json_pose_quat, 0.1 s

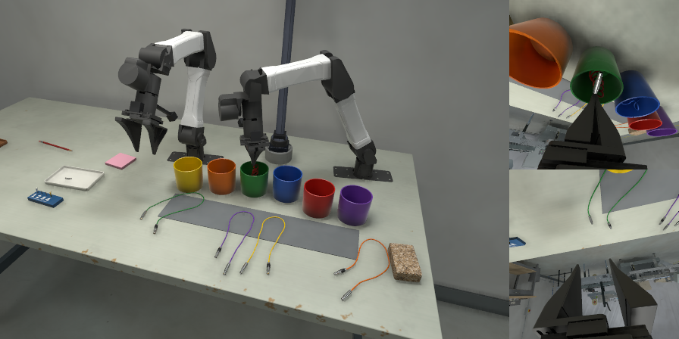R 325 -352 187, 59 -7 -81, 12 99 0, 50. L 214 -65 104, 29 11 -95, -29 96 3, 0. Camera 1130 59 691, -83 -11 -55, -14 99 2
{"right": {"position": [0.325, -0.352, 0.187], "rotation": [0.311, 0.059, 0.948, -0.017], "gripper": 0.050}, "left": {"position": [0.214, -0.065, 0.104], "rotation": [0.154, -0.142, 0.977, 0.036], "gripper": 0.000}}

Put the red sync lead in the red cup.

{"left": {"position": [0.211, -0.060, 0.127], "rotation": [0.155, -0.138, 0.978, 0.025]}}
